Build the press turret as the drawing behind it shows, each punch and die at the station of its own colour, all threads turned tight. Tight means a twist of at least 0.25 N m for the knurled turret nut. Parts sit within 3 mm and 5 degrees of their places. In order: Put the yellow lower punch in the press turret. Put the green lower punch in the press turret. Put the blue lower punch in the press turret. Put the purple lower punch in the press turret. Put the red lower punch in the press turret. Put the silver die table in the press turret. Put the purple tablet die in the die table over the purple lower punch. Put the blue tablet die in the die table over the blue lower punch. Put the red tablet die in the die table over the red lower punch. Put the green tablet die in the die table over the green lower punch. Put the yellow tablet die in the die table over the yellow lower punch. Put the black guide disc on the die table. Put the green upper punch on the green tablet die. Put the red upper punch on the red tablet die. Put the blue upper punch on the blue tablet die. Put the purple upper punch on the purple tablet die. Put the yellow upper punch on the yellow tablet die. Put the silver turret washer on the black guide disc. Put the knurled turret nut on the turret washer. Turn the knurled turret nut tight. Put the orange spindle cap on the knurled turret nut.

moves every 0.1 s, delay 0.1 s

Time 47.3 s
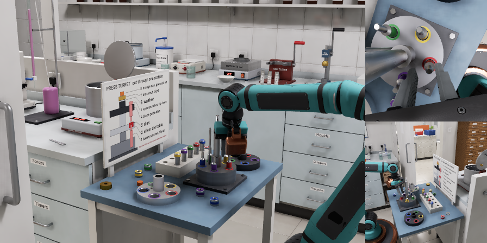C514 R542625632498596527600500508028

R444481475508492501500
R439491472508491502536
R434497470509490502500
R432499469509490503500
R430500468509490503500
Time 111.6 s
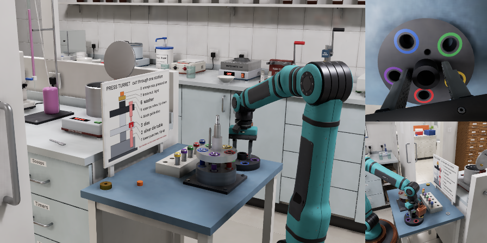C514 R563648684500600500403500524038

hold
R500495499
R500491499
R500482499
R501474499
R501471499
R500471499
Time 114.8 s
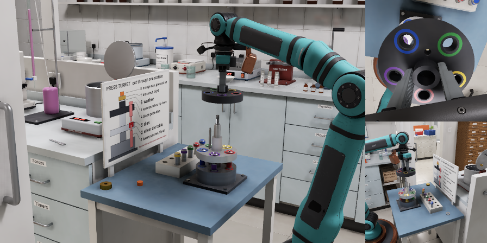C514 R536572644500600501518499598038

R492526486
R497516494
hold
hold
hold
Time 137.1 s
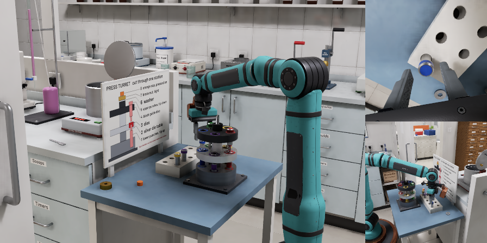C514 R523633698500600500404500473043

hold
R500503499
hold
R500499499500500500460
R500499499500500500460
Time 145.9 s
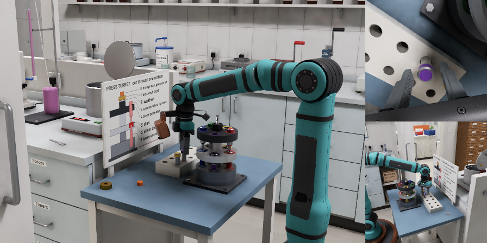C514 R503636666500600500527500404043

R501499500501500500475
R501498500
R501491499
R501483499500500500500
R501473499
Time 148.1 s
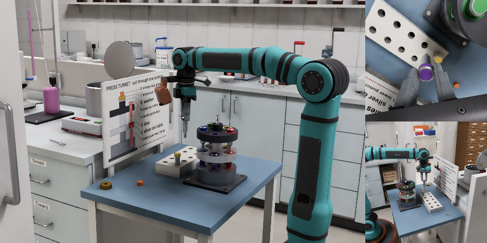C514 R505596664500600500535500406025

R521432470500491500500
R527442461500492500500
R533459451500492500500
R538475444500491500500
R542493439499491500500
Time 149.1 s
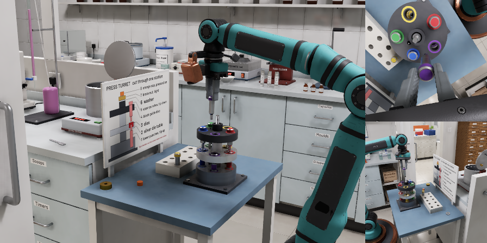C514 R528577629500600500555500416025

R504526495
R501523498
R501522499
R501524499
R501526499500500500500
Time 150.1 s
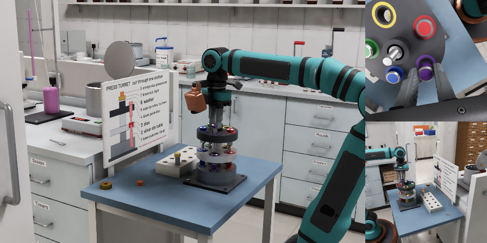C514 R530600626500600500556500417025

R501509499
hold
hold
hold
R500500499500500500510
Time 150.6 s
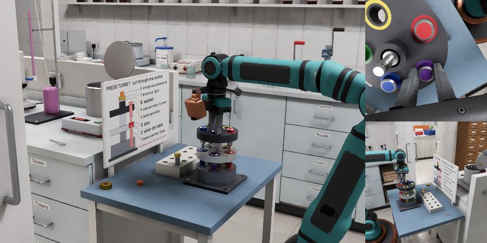C514 R530605626500600500556500417025

hold
hold
hold
R501493500
R501484499
R498471502
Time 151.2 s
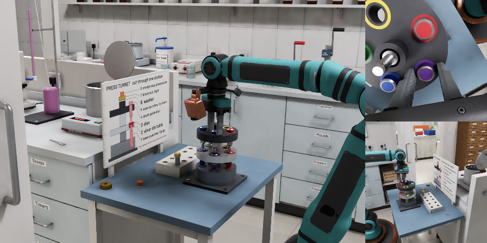C514 R530604626500600500556500417035

R491459507
R480456518
R466462529
R456474538499500499500
R449487543
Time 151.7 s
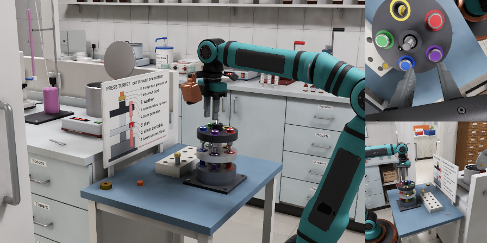C514 R525590631500600500556500417035

R449502544500500500508
R452517541
R459533536
R467547529
R475559522
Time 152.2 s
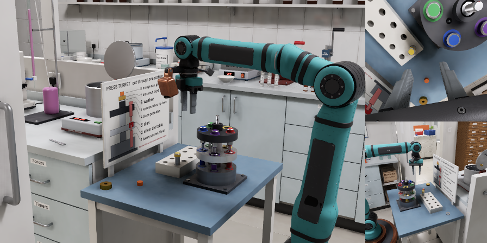C514 R505592648500600500556500417043

R483565515
R489565509
R494560505
R497550502
R499537501
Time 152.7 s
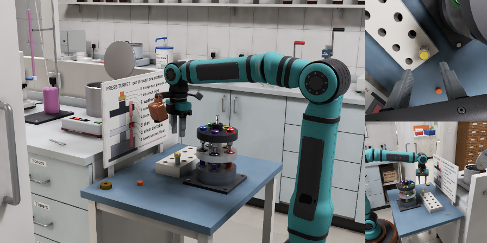C514 R497619655500600500555500417043

R500524500
hold
hold
hold
hold
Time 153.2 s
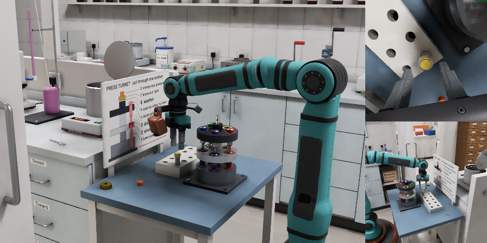C514 R497628655500600500556500417043

hold
hold
R501499500
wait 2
R501505500
R501512500500499500500
R501517500
R501519500
R501516500
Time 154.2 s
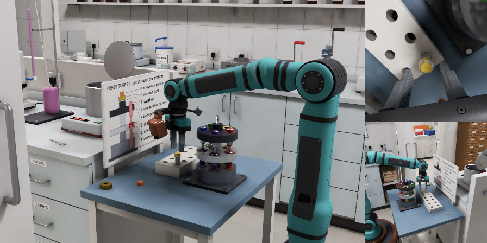C514 R497631655500600500556500417043

R501512500
R501507499
hold
hold
R501499500500500500460
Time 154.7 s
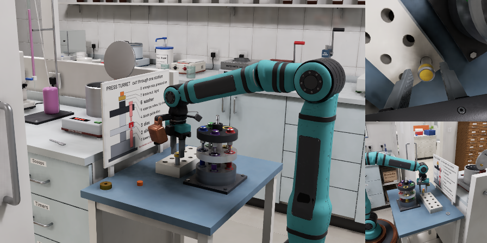C514 R497636655500600500556500417043

R501499500500500500460
R501499500500500500460
hold
R501498499
R501491499
R501483499
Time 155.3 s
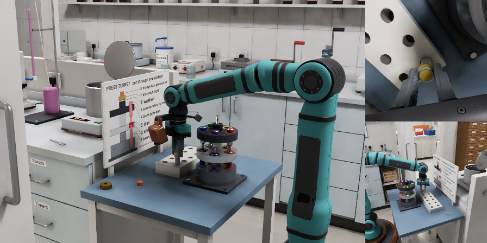C514 R497636655500600500556500417025

R500473500
R500468500
R500470500
R501477499
R501486499
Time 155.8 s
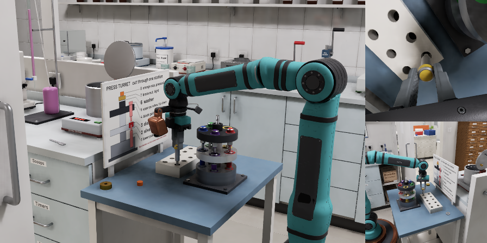C514 R497627655500600500556500417025

hold
hold
hold
hold
R501486500
R501472500
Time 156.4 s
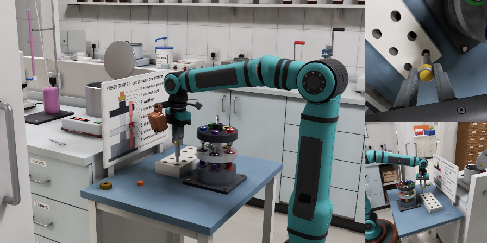C514 R497624655500600500556500417025

R503451499
R505437498500499500500
R508426498500498500500
R511422498500497500500
R517422497500497500500
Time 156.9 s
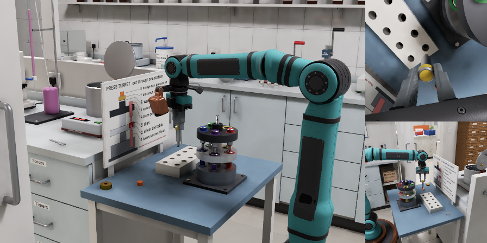C514 R498603655500600500557500418025

R524425496500497500500
R535432494
R545441492500498500500
R557458490500497500500
R566475488500497500500
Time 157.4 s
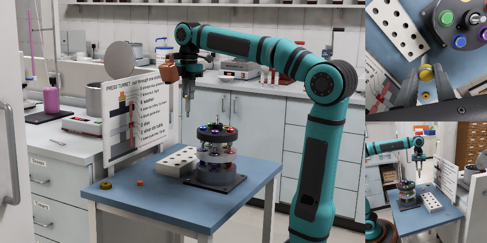C514 R508577654500600500560500420025

R572494488500497500500
R573508488
R563522489500498499500
R549533491
R530535495
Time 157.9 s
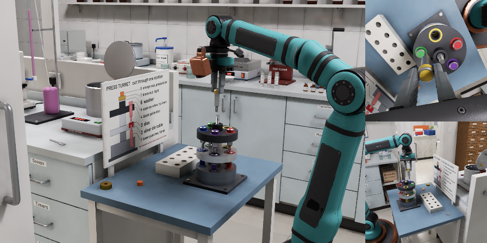C514 R537575648499600500563500423025

R516532497
R507526498
R503523499
R501523499
R501525499
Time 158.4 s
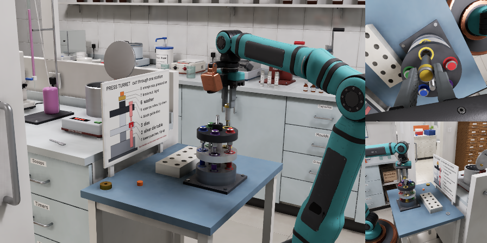C514 R543587648500600500564500423025

R501527499
R501528499
R500528499
R500526499
R501522499
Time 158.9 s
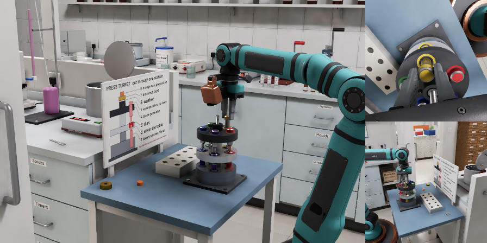C514 R543599648500600499564500423025

R501516499
R501509499
hold
hold
hold
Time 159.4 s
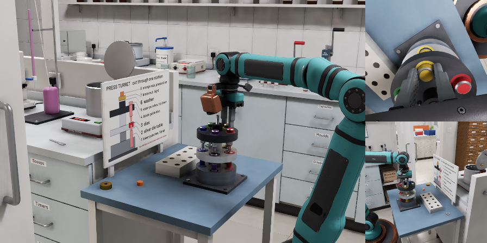C514 R543605648500600500564500423025

R501499499500500500510
hold
hold
hold
R501494500
R501483500
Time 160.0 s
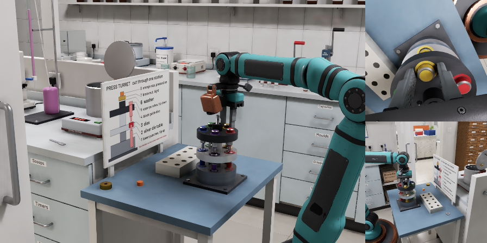C514 R543605648500600500564500423035

R498474505501499501500
R494470514
R488479529500496500500
R482493546500493500500
R477509558500489500500
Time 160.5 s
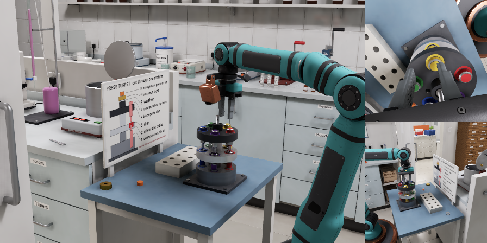C514 R541596653499600500565500424035

R475520564500487500500
R475526564500485500500
R476529563501485500500
R476532562501485500500
R476533562501485500500
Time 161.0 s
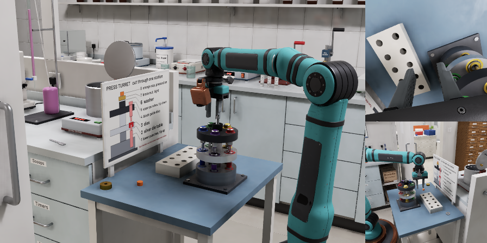C514 R531605679500600500578500438035

R476535561500485500519
R476536561500485500500
R477538560501485500500
R477539559501485500500
R477541556501485500500
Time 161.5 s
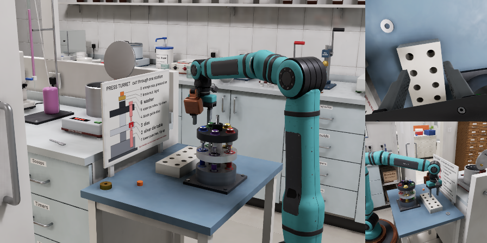C514 R520621707500600499591500458054

R477543555501485500500
R480545549500486501500
R483545542500489501500
R488540530501493500500
R493532519501496500500
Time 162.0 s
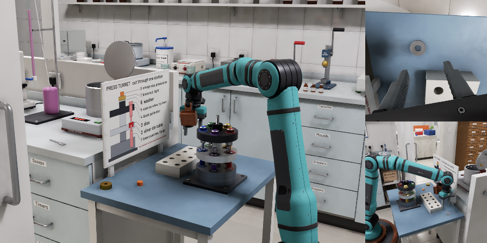C514 R513638725500600499597500474054

R496521509
R499511503
hold
hold
hold
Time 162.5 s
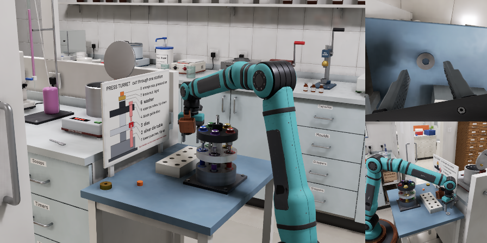C514 R512645729500600500597500476054

hold
hold
R499499498
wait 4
R500506499
R500514500500501500500
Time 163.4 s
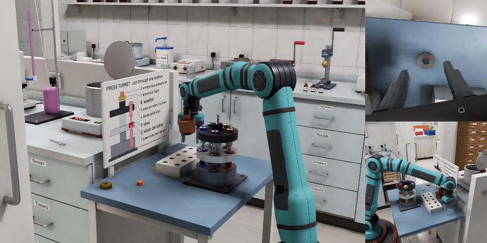C514 R511645729500600500597500476054

R500520500
R500522500
R500518499
R500514499
R500508498
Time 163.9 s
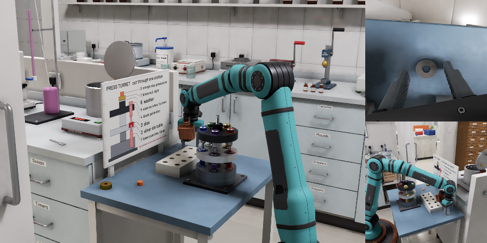C514 R511653729500600500597500475054

hold
hold
R500498499500500500460
R500498499500500500460
R500498499500500500460
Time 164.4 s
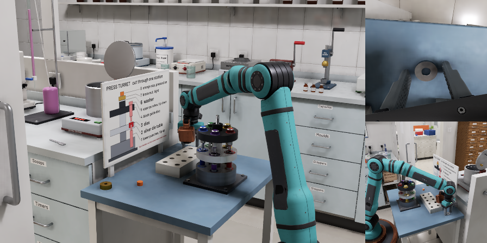C514 R511655729500600500597500475033

R500499499501500500467
R501497499
R501491499
R500483499
R500475499
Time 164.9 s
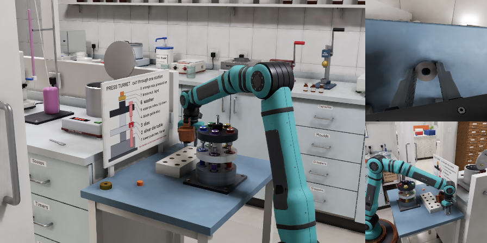C514 R511653729500600500597500475033

R500472499
R500479499
R500487499
hold
hold
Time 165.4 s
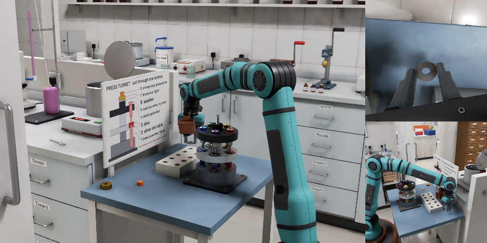C514 R511646729500600500597500475033

hold
R501487496
R502475490500499499500
R505459478500496499500
R508449465500493499500
R511445453500490500500
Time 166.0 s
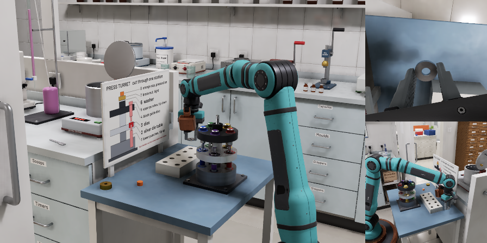C514 R512640726500600500597500477033

R513445446500488500500
R515448442499487500500
R515450439499486500500
R516452438499486500500
R516454437500486500500
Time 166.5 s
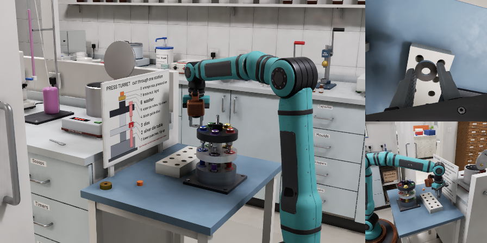C514 R517619706500600500600500493033

R516455436500486500500
R516456436500486500500
R516457435499486500500
R516459434499486500500
R517460434499486500500
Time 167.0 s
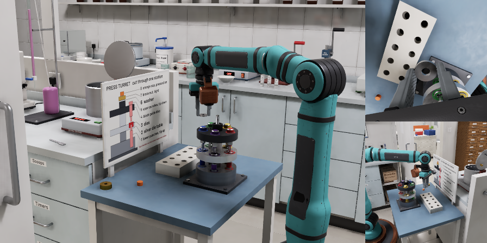C514 R523601680500600501599500513033

R517461433500486500500
R518464432500486500500
R517469432500487500500
R516481438499490500500
R514494447499494500500
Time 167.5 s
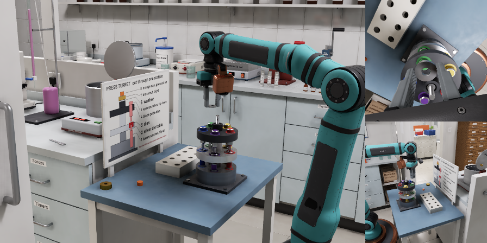C514 R529586653500600501595500532033

R509507464
R505515480
R502513492
hold
hold
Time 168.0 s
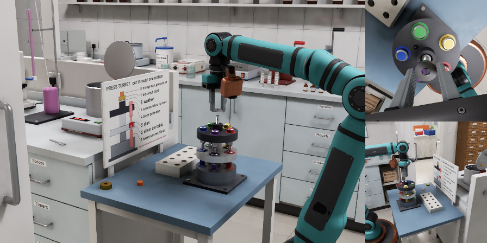C514 R533588639500600500593500537033

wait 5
R502499500
hold
hold
R501499499
hold
hold
R500504499
